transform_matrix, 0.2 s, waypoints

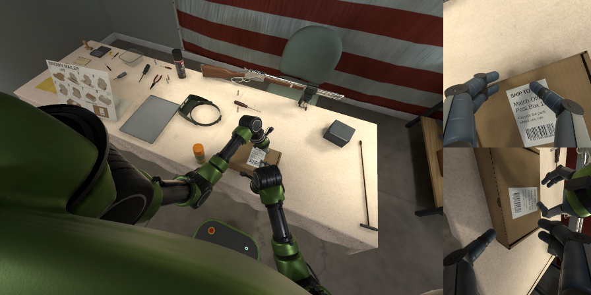R 437 -14 880, 69 6 -72, 72 -2 69, 69, tips 0 -44 145, 12 42 147, -12 43 146. L 603 35 837, 39 0 -92, -39 -90 -17, 50, tips 0 29 144, 12 -38 146, -12 -37 146. Base. Head 24 60. Camera 92 27 1627, 46 20 -87, 41 -91 0
right matrix: -0.027 0.722 0.692 0.437 0.998 -0.019 0.059 -0.014 0.055 0.692 -0.720 0.880; gripper: 0.069; thumb: 0.000 -0.044 0.145; index: 0.012 0.042 0.147; middle: -0.012 0.043 0.146
left matrix: 0.831 -0.394 0.392 0.603 -0.430 -0.903 0.003 0.035 0.353 -0.171 -0.920 0.837; gripper: 0.050; thumb: 0.000 0.029 0.144; index: 0.012 -0.038 0.146; middle: -0.012 -0.037 0.146
base: 0.000 0.000 0.000
head: 0.420 1.048

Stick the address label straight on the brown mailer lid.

right matrix: -0.058 0.658 0.750 0.384 0.998 0.056 0.028 -0.081 -0.023 0.751 -0.660 0.890; index: 0.012 0.043 0.147
left matrix: 0.832 -0.391 0.394 0.602 -0.430 -0.903 0.012 0.081 0.351 -0.179 -0.919 0.833; gripper: 0.065; thumb: 0.000 0.043 0.146; index: 0.012 -0.037 0.146
head: 0.417 1.048
